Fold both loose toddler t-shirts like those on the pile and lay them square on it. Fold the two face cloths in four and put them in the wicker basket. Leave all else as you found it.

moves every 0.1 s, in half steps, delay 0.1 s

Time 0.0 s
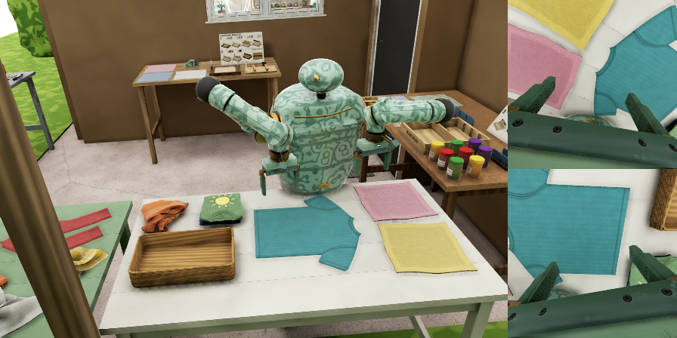C529 R516684544500600501404500471110e459598575 L600677557500600501404500471110e666631584

hold
B498497497
B494491489
B489482479
R493500502 L493498502 B484474470
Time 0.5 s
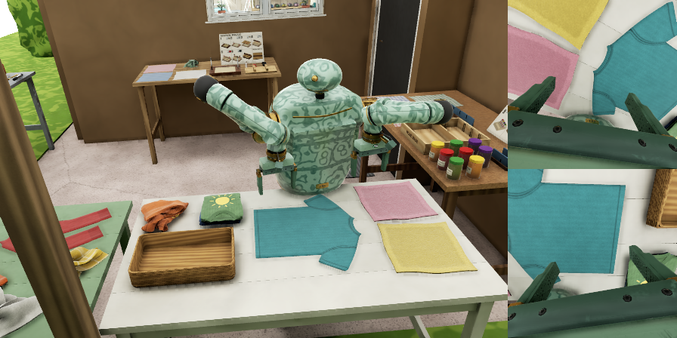C529 R512684546500600501404500473110e456598577 L596677556500600501404500473110e663631583

B480468464
B477465460
B477466460
L501498502 B479468462
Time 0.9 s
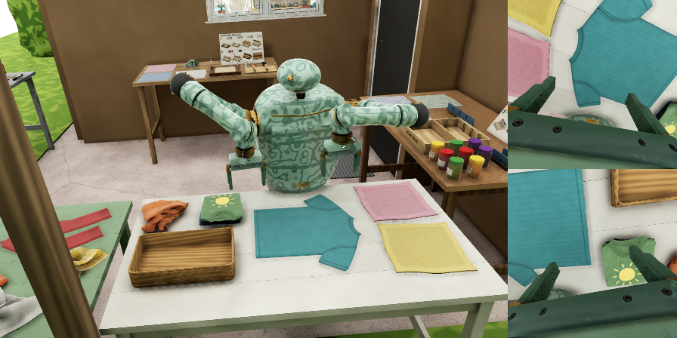C529 R483684557500600501401500484110e434598592 L568677558500600501401501484110e640631577

B482473468
B487479476
B493488486
hold
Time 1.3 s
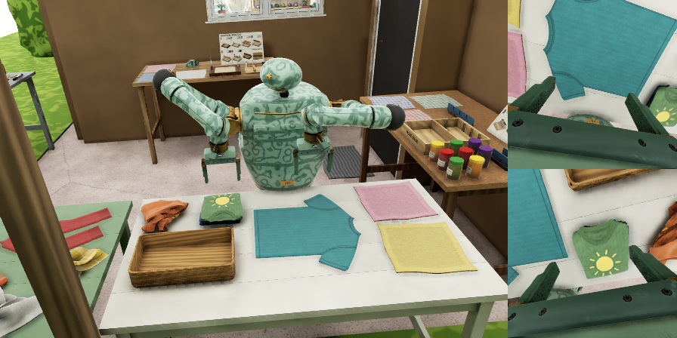C529 R463684568501600501400501493110e415598609 L547676561501600501400501493110e619631573

hold
hold
hold
hold
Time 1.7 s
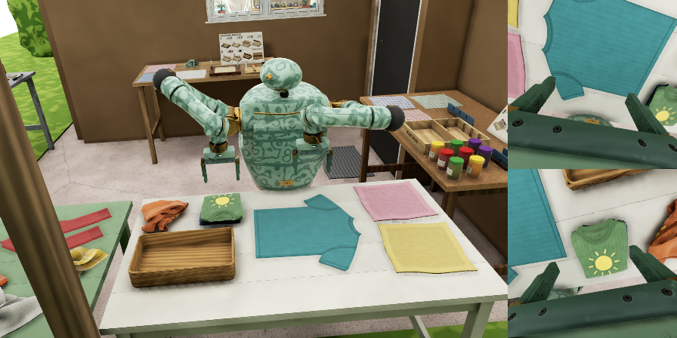C529 R463684568500600501400500493110e414598610 L547677561500600501400500493110e617631573

hold
hold
hold
L498500501
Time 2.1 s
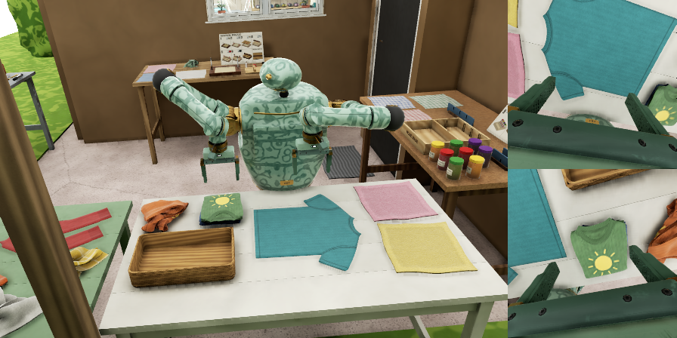C529 R463684568500600501400500494110e414598610 L547677561500600501400500494110e617631573

L495502505503498503500
L492502508506494508500e506504501
L489504510510492511500e507498504
L484506513514490512500e508504502
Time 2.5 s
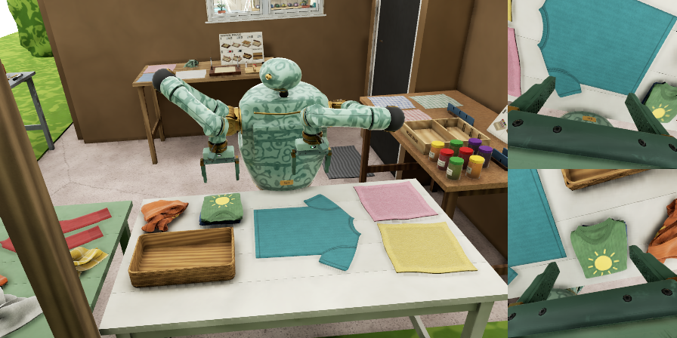C529 R463684568500600501400500494110e414598610 L546677562497600504400497491110e617632573

L478506513517486515500e506510500
L473504516520482517500e510506502
L468500519524478520500e510508502
L462496521527474523500e510508502
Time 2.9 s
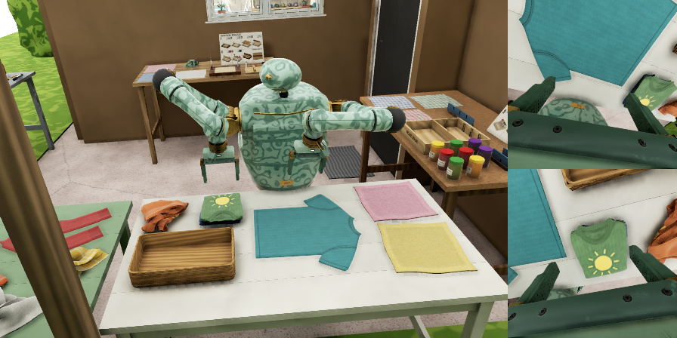C529 R463684568500600501400500494110e414598610 L541678565484597517403488478110e619632573

L458492518531470526500e514512503
L453486515536464530500e514514503
L450478510542458531500e516516504
L446468503548452532500e514516503
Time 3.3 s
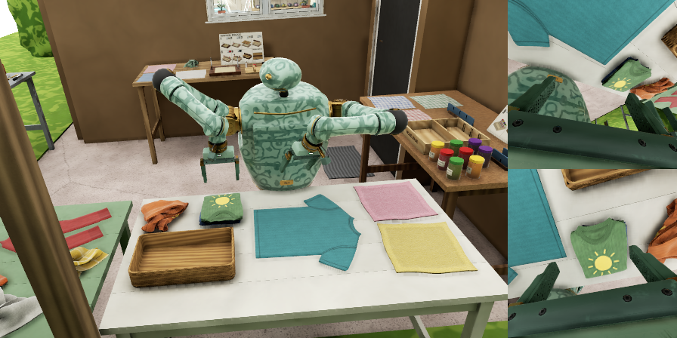C529 R463684568500600501400500494110e414598610 L531676569459585533416479450110e621635574

L445458490552446531500e519514507
L447450474558440533500e517514506
L451444455564434532500e517516506
L459442432570430532500e517518506
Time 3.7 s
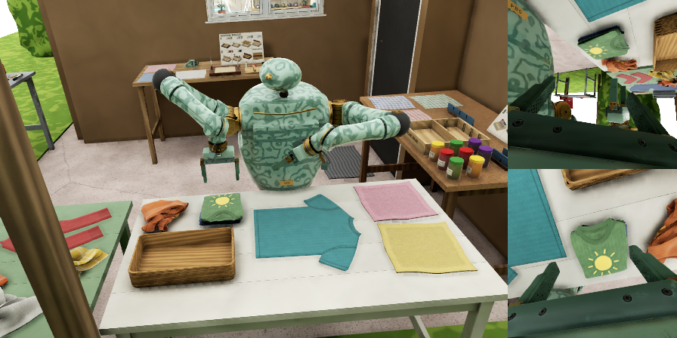C529 R463684568500600501400500494110e414598610 L519667565427557538450492414110e624637575

L471444410576428533500e517522506
L484448391580424534500e517524506
L498458374584424535500e515526506
L510472362590424537500e510534502
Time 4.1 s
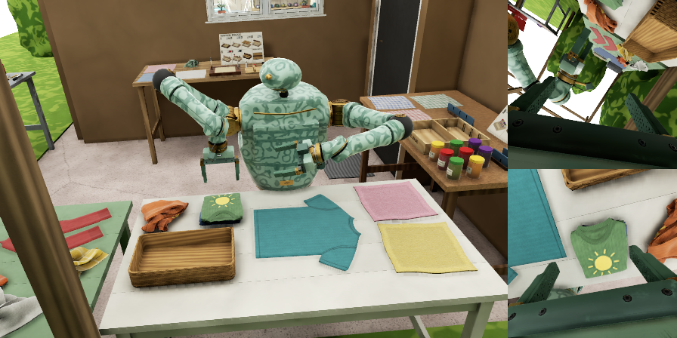C529 R463684568500600501400500494110e414598610 L513656544403520511498540409110e627641576

L519486356593426540500e499546496
L522504361592432546500e490558491
L521522367591436547500
L524548372590436543500
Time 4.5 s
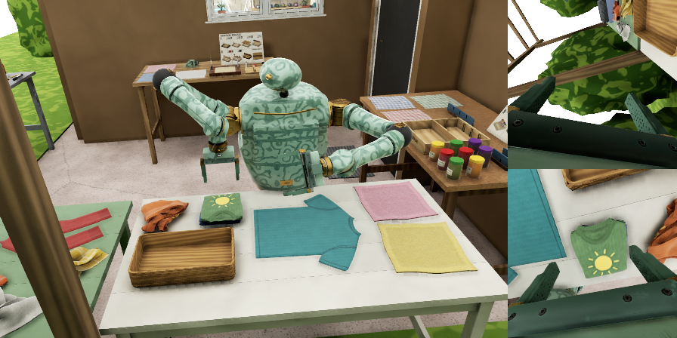C529 R463684568500600501400500494110e414598610 L517654513406499465513592462110e627650575

L533572376589436532500e460574488
L544596391582440518500e459560490
L550614414575446504500e461542490
L556620440572450493500e464526489
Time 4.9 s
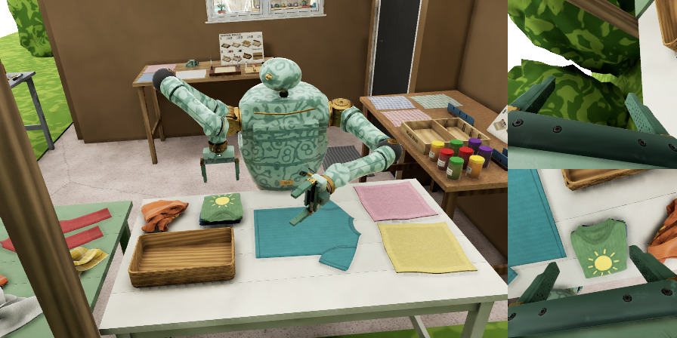C529 R463684568500600501400500494110e414598610 L524672488430517431496596528110e619664572

L558618465569456486500e466514489
L559612488566464482500e467504490
L556600508561472478500e470496488
L554588524560478476500e472492489
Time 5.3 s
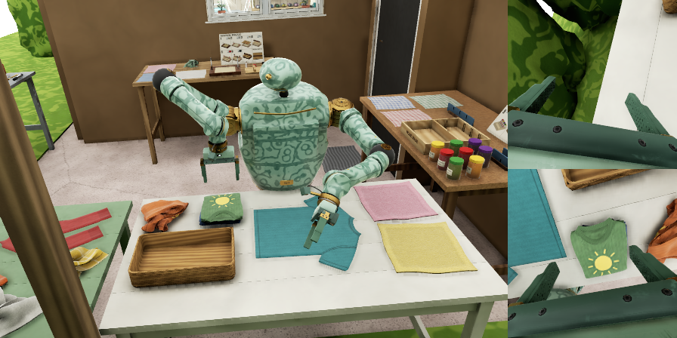C529 R463684568500600501400500494110e414598610 L537698482456560433491571570110e612667570

L549568535555484477500e474490489
L547552543549488475500
L547538543545492476500
L543524542540496479500
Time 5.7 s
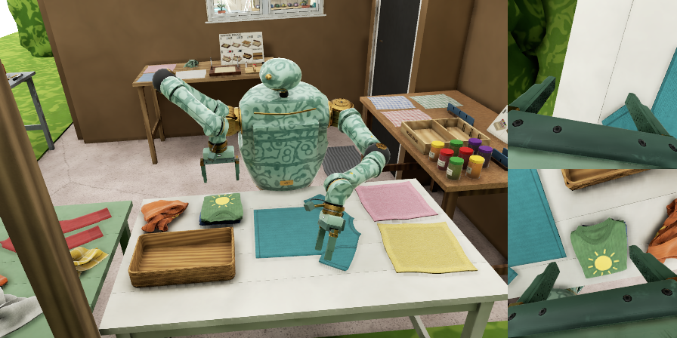C529 R463684568500600501400500494110e414598610 L548712490476588459491540591110e607666568

L542512539536498480500
L541504535532500481500
L537496532527500482500
L533492527522502485500
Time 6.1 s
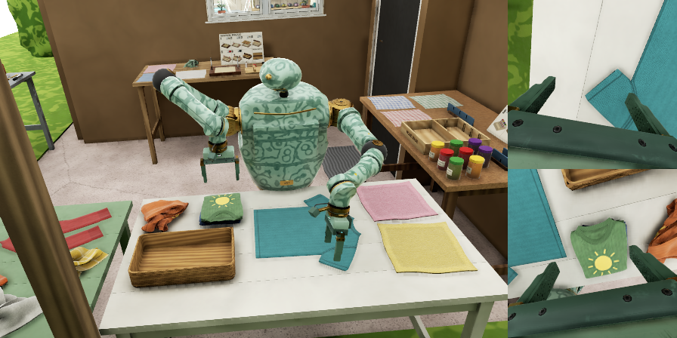C529 R463684568500600501400500494110e414598610 L557715498489598484494516599110e604662567

L528490521517502488500
L522490518515502489500
L519492515512502493500
L514492510508502494500
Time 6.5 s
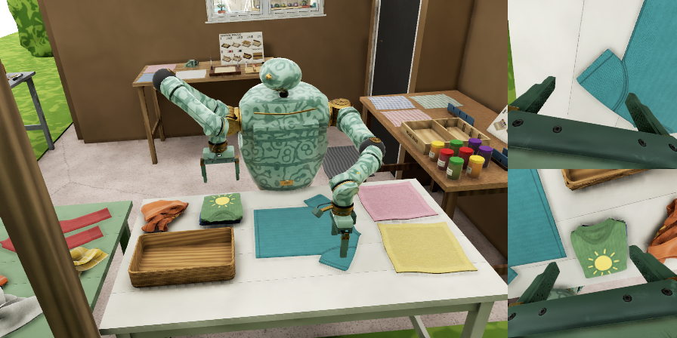C529 R463684568500600501400500494110e414598610 L562713502498600497496503600110e601659566

L511494507505502495500
hold
hold
hold
hold
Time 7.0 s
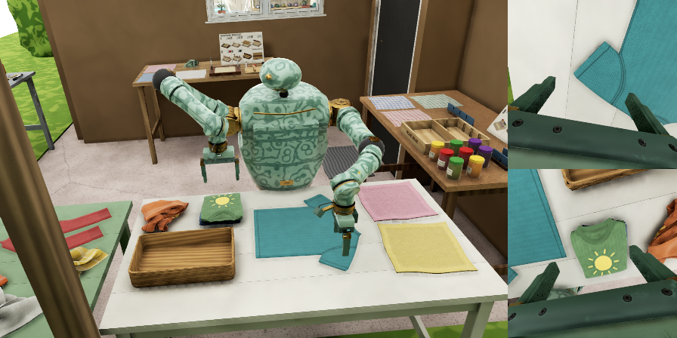C529 R463684568500600501400500494110e414598610 L564712503500600500497500600110e601658566

R501498502500504498500
R505498505502512492500
R506496508503520486500e489506512
R510494509506526483500e487504517
R514490510509534480500e485510519
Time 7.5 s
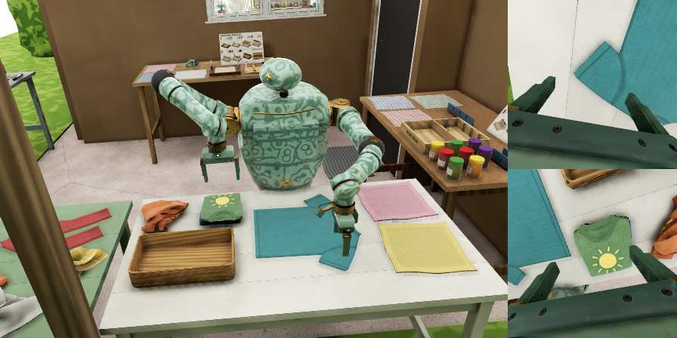C529 R464684569506600502400506502110e412599612 L564712503500600500497500600110e601657566

R520486509511542474500e478516523
R525482508513548466500e472520528
R527476507518554461500e470524530
R533470502521558456500e469530532
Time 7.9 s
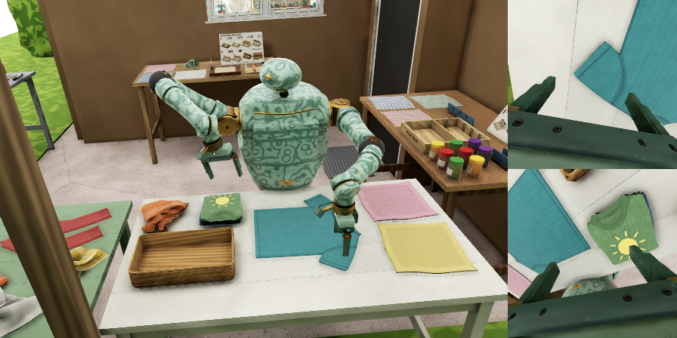C529 R468681570527596505409524534110e408602617 L564712503500600500497500600110e601657566

R536462495527562451500e467536533
R536452486532566444500e465544533
R534442480538568439500e466550531
R530432472545568435500e466554529
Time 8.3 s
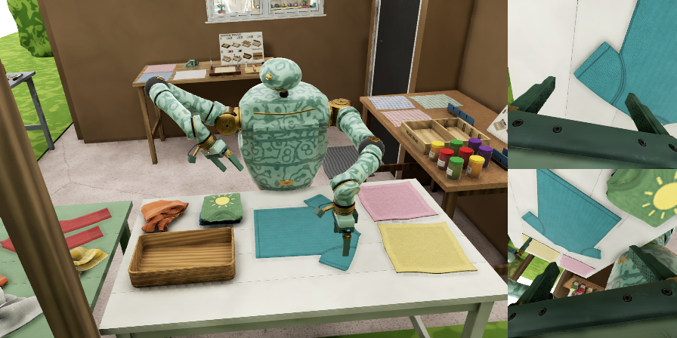C529 R476673569562578502448539576110e401610624 L564712503500600500497500600110e601658566

R524424463553566429500e468562523
R514420454560564424500
R501418447570558418500
R489420437575552414500
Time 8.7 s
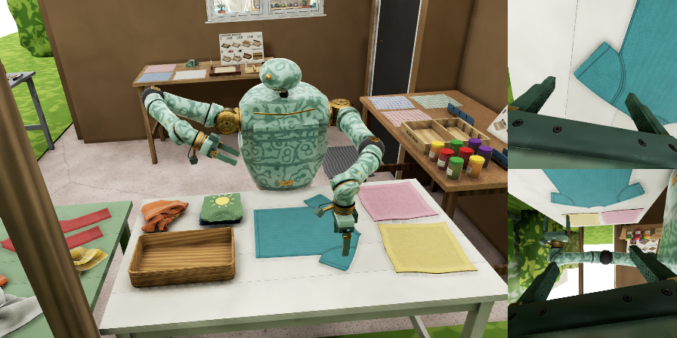C529 R481657560591539486510513599110e394622629 L564712503500600500497500600110e601658566

R478428424580546409500e480582491
R465444409582542409500e485594478
R458470387589540409500e488602464
R464504371596534411500
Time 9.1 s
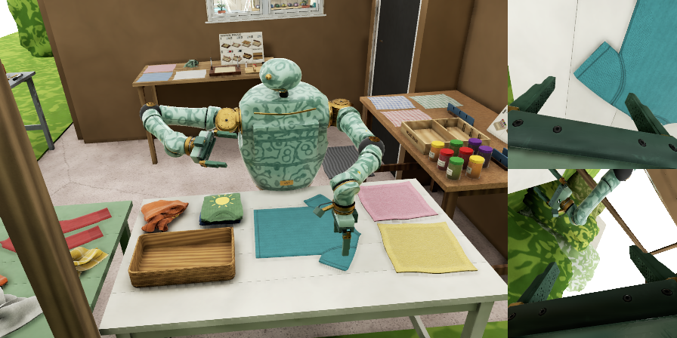C529 R476642544592493460528441576110e389640628 L564712503500600500497500600110e601658566

R487540369603526416500e515592423
R521574375610518424500e526584412
R562594398613506435500
R600608430615496450500
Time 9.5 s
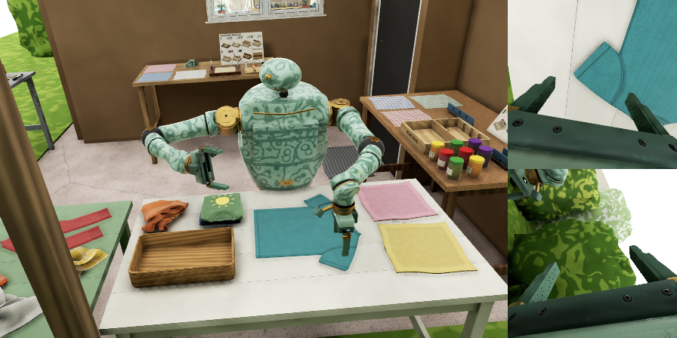C529 R474650516572485432484401505110e392660612 L564712503500600500497500600110e601658566

R619612462611492470500e559532397
R615616485599492492500e561514406
R587612499581496514500e557498419
R557604510565496531500 L500498502
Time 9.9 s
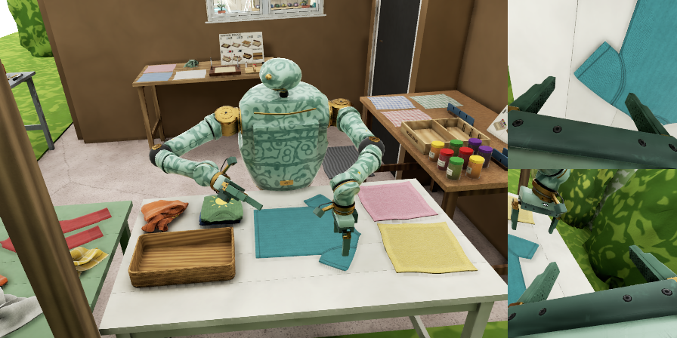C529 R498674506575523438464435433110e404668590 L564712503500600500497500600110e601658566

R536596519554496538500
R523584524550494541500
R511570530545494544500
R501556531538494545500
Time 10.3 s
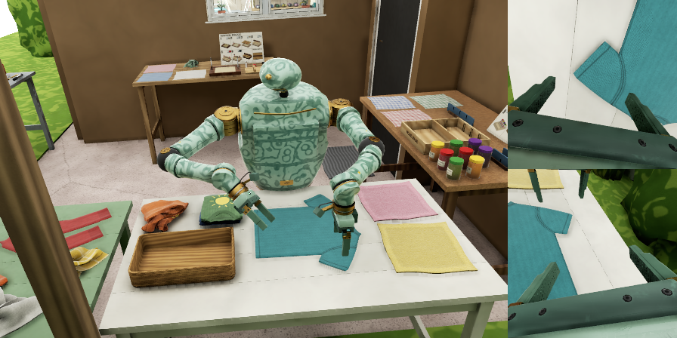C529 R507696510564565460480463409110e415665577 L564712503500600500497500600110e601658566

R492544531533494543500
R486532530527494542500
R483520529523494539500
R480512524519494538500
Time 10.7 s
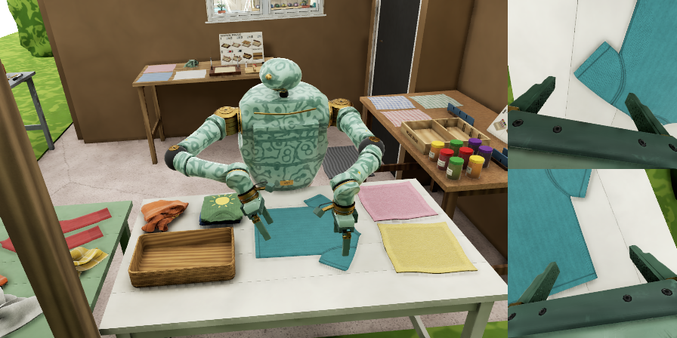C529 R506706516540590481493483402110e425658569 L564712503500600500497500600110e601658566

R477504519516494535500
R478498515513494530500
R481496512510496527500
R484494508509496523500
